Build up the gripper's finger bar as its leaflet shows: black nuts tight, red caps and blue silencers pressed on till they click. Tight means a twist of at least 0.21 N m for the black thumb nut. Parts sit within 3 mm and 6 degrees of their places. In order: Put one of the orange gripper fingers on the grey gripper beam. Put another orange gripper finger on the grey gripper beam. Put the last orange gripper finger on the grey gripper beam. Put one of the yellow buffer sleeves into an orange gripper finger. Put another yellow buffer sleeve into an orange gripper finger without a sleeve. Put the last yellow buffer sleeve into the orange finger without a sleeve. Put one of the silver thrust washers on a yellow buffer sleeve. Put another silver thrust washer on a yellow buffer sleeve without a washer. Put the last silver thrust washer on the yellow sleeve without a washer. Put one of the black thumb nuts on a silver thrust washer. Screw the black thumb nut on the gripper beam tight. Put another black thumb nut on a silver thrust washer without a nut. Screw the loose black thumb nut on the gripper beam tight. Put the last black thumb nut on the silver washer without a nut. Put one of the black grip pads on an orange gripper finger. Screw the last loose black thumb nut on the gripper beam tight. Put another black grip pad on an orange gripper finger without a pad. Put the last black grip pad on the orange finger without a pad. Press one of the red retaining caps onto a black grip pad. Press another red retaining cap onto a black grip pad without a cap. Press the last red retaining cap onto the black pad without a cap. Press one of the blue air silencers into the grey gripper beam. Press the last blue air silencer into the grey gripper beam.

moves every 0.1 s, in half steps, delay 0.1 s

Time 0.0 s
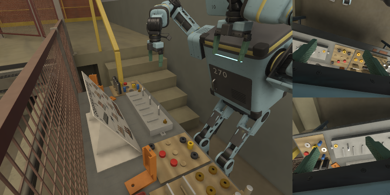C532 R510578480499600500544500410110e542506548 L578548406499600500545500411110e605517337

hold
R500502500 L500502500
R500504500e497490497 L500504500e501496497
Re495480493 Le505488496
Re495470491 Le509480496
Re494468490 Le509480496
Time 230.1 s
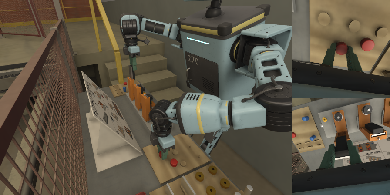C532 R477579461500600500539500408029e481526538 L509633358500600500539500408026e577555328

R500548500
R500548500e496518501
R499550498e497516497
R499550498
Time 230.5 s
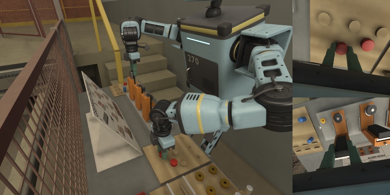C532 R477589462500600500539500408029e480531538 L509633358500600500539500408026e577555328

R499540498
R499532498
R501516497
L500500500
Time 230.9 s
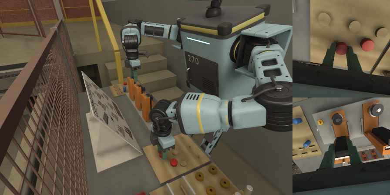C532 R477597462500600500539500408029e479534538 L509633358500600500539500408026e577555328

hold
hold
R500500500
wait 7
R500500500500500500515
R500500500500500500513
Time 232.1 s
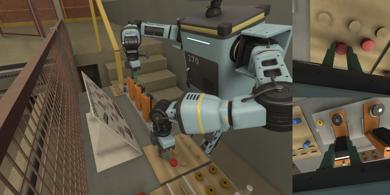C532 R477598462500600500539500408029e479534538 L509633358500600500539500408026e577555328

hold
hold
hold
hold
R500478500 L500484500
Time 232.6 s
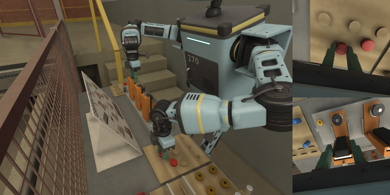C532 R477598462500600500539500408042e479534538 L509633358500600500539500408026e577555328

R500454500 L498466501
R497436508 L491446510
R495440519 L481436522
R486462535 L463436542
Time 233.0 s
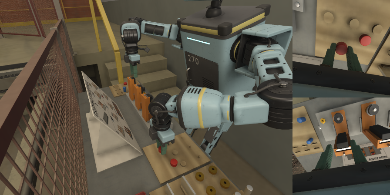C532 R477586463499600500539500408042e481530540 L507622360500600500539500408026e576551329

R481494552 L449446558e441476529
R475524568 L441454570e431478537
R470544578 L438454573e429480544
R470554582 L444456577e432484547
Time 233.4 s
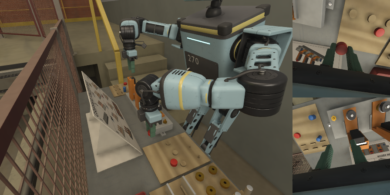C532 R472590477500600500539500408042e484533553 L495611374501600500539500408026e562547336

R469552581 L451452579e438480550
R470554582 L459454584e441480553
R469554581 L462454585e446478555
R469552581 L470456589e451478555
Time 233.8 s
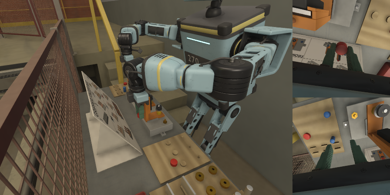C532 R465601495500600500539500408042e491539567 L486601392500600500539500408026e549542348

R469554581 L475454591e453478557
R470554582 L484454592e458478557
R470552582 L491454593e463476559
R471550580 L495454594e467474560
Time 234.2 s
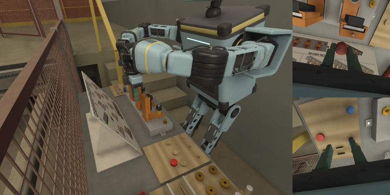C532 R458613513500600500539500408042e499544577 L482591412500600500539499408026e539537360

R473548575 L499458592e470476561
R478540560 L502466583e476480554
R483526539 L501472570
R493514520 L501494547
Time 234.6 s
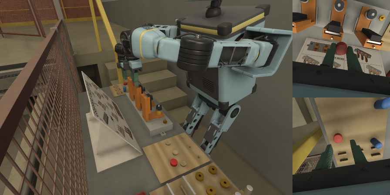C532 R453621526500600500539500408042e503546581 L482583430500600499539499408026e534533373

L500512523
L501514508
L501506502
hold
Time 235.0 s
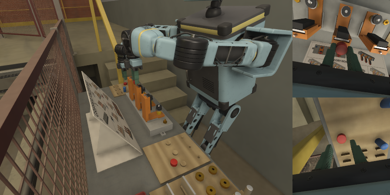C532 R453622527500600500539500408042e504546582 L482585434500600500539500408026e532534375

hold
hold
L500504500
L498510501
L498512501
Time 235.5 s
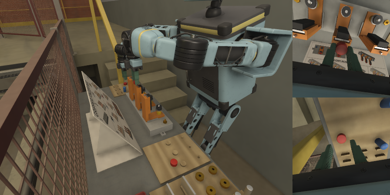C532 R453622527500600500539500408042e503546582 L482586434500600500539500408026e532534375

L500512500
L502512499
L500512500
L500510500
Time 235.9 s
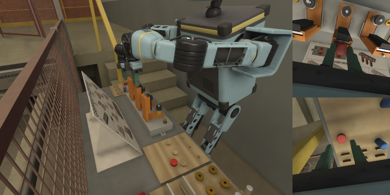C532 R453622527500600500539500408042e503546582 L482589434500600500539500408026e532536375

L500512500
L500512500
L500500500
hold
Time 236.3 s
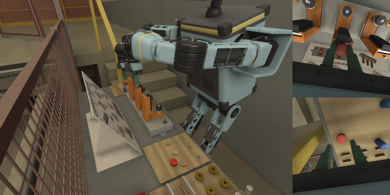C532 R453622527500600500539500408042e503546582 L482590434500600500539500408026e532537375

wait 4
L500498500
L500496500
hold
hold
L500498500500500500515
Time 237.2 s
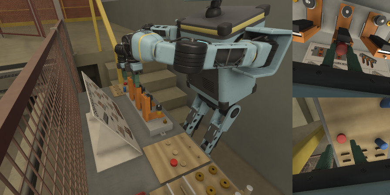C532 R453622527500600500539500408042e503546582 L482590434500600500539500408026e532537374

L500498500500500500514
hold
L500502500497500499500
hold
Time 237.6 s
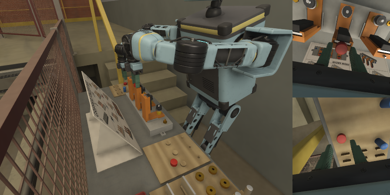C532 R453622527500600500539500408042e503546582 L482590434500600500539500408040e532537375

hold
hold
hold
R500516500 L500488500
R499534498 L499476498
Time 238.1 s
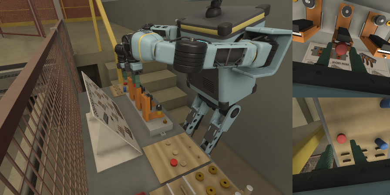C532 R453623527500600500539500408042e503547581 L482589434500600500539500408040e532536375

R499544498 L500464489
R500544500 L502460478
R500538500 L502478456
R500528500 L503504437
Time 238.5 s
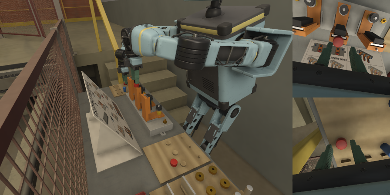C532 R453632527500600500539500408042e502549580 L482582429500600500539500408040e534533371

R499514498 L504526417
R499504498500500500460 L505534408e535514435
R500500500500500500460 L508538403e538514436
R501500502500500500461 L510538402e540518437
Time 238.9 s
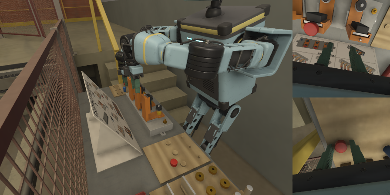C532 R453634527500600500539500408028e501550579 L484588409500600500539500408040e541536358

L515540404e544522440
L519540405e546522442
L525540409e551520444
L534544410500498500500e554522445
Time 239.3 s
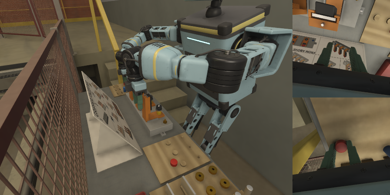C532 R453634527500600500539500408027e501550579 L488597389500600500539500408040e551541345

L539538412
L547542416
L553540422
L557542427
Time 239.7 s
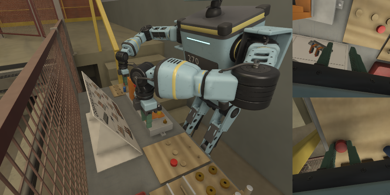C532 R453634527500600500539500408027e501550579 L497606370500600500539500408040e566546334

L563542429e573510461
L566540432
L569538433
L565538441499500498500
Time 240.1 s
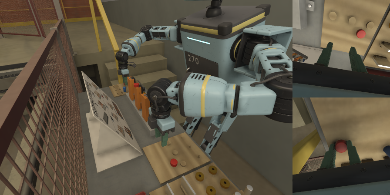C532 R453634527500600500539500408027e501550579 L511615355500600500539500408040e582549326

L552530452
L536520467
L518510485
hold
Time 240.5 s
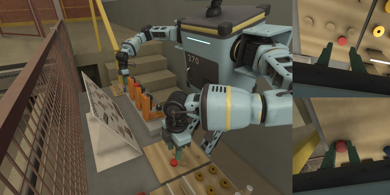C532 R453634527500600500539500408027e501550579 L520620348500600500539500408040e592550323

hold
L500500500
hold
R500492500 L499510498
R500478500 L497526499
R501460491 L497540499
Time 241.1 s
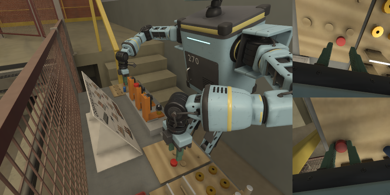C532 R453633527500600500539501408027e502549580 L520621347500600500539500408040e591551323

R506448476 L497548499
R513442454 L499544498e493510503
R518440431 L500536500
R522438417 L498522501
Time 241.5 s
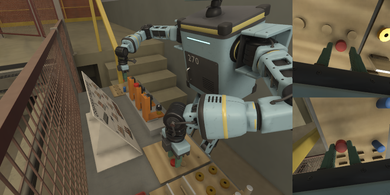C532 R455621520499600500539500408027e500546578 L519631347500600500539500408040e589554324

R524440412e463476459 L500510500
R526440411 L502502499501500502460
R525438413
R524438412 L500498500
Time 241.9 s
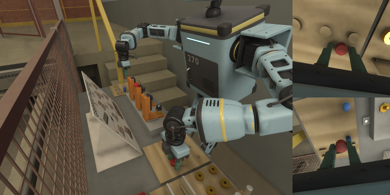C532 R460608500500600500539500408027e492542568 L519633347500600500539500408032e590555324

R524440412
R524440412e466468434
R524440412e469460426
R524438412
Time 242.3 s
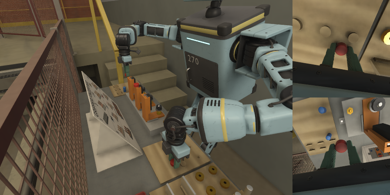C532 R465595481500600500539500408027e484535553 L519633347500600500539500408027e590555324

R523440414
R521454421
R516474436
R511498457500500500500
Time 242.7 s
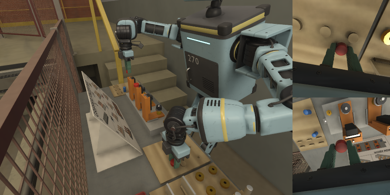C532 R470583463500600500539500408027e480529538 L519633347500600500539500408027e590555324

R507520478
R502526493
hold
R500502500
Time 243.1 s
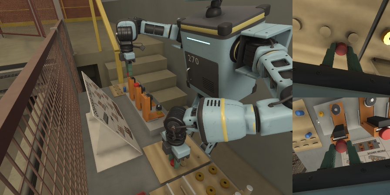C532 R471586459500600500539500408027e479531535 L519633347500600500539500408027e590555324

hold
hold
R498504501
R498508501
R498510501
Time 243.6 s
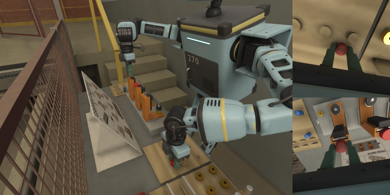C532 R471587459500600500539500408027e479531535 L519633347500600500539500408027e590555324

R498510501
R498512501
R500512500
R500510500
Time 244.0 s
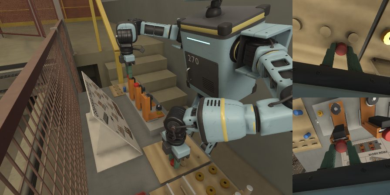C532 R471589459500600500539500408027e479533535 L519633347500600500539500408027e590555324

R500510500
R500512500
R500512500
hold
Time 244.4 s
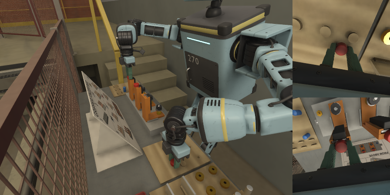C532 R471591459499600500539500408027e479533535 L519633347499600500539500408027e590555324

R500500500
hold
hold
hold
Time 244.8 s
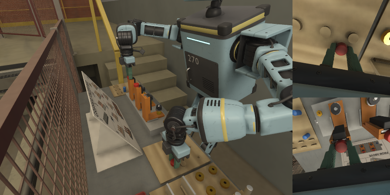C532 R471591459500600500539500408027e479533535 L519633347500600500539500408027e590555324

hold
hold
R500498500
hold
hold
R500498500500500500514
R500500500500500500513
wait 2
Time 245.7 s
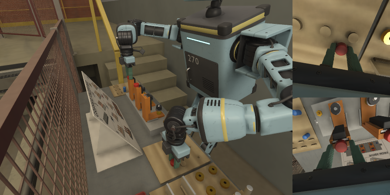C532 R471591459500600500539500408040e479533536 L519633347499600500539500408027e590555324

hold
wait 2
R500488500 L500484500
R501476502 L498464501
R502464510 L496436506
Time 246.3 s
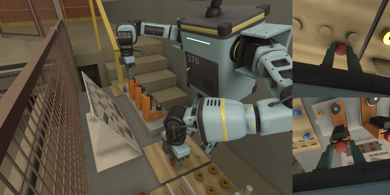C532 R471589459500600500539500408040e479532536 L519630347500600500539500408027e590554324

R504462522500500500494 L495416515
R508480544 L487408528
R511508562 L480414544e474466506
R512528581 L472428562e457468512
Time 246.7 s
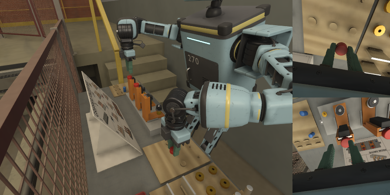C532 R472584466500600500539500408034e481532544 L517613352499600500539500408027e588547324

R514536591 L467440575e444474517
R518542596 L466450584e436480523
R518544596 L464456585e434482528
R515546590 L462458585e431480533
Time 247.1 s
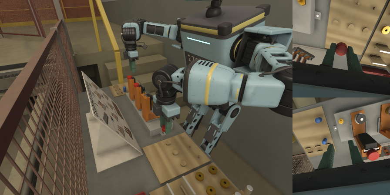C532 R475592486500600500539500408034e490537564 L511600368500600500539500408027e575542329

R515556584 L462462585e431480537
R513572572 L462460585e433480543
R508580555 L462458585e435478548
R507578534 L464460585e437478552
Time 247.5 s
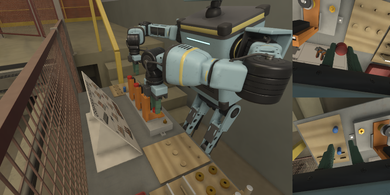C532 R478605503500600500539500408034e499543577 L503591387500600500539500408027e560537338

R505568518 L465464582e439480553
R500546506 L467464575501500502500e447478552
R501528502 L474476561
R500512500 L483496541
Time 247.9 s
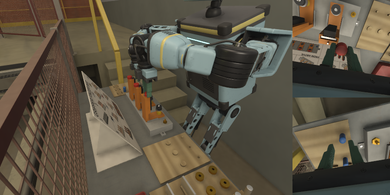C532 R479618506500600500539500408034e500547578 L495583404500600500540500408027e548533349

L491516521
L496514506
hold
L500500500
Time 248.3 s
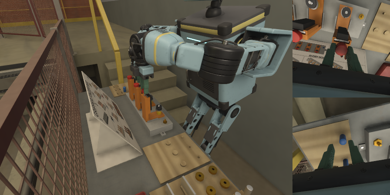C532 R479619506500600500539500408034e500547578 L494585408500600500540500408027e546534351

hold
L501502502
L500506500
L500510500
L498510501
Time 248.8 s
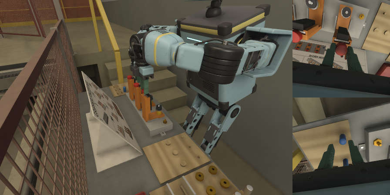C532 R479619507500600500539500408034e500547578 L494586408499600500539500408027e546535351

L498510501
L500512500
L500512500
L500512500
